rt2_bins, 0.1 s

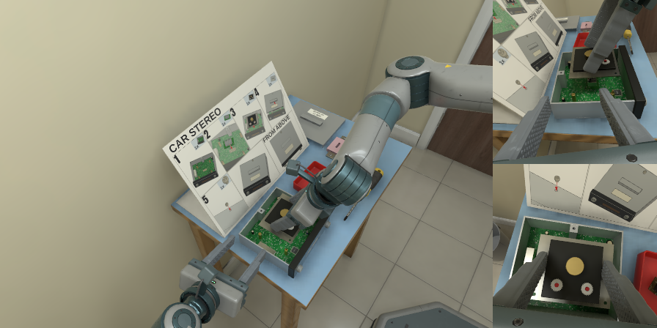R 613 33 92, 48 -3 -88, -3 -100 1, 79. L 641 169 99, 9 -88 -47, -99 -10 0, 70. Base. Camera 406 423 815, 40 -50 -77, -82 -56 -7

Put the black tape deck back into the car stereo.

0 128 128 125 128 128 128 117 128 128 128 128 128 128 115 128 128 128
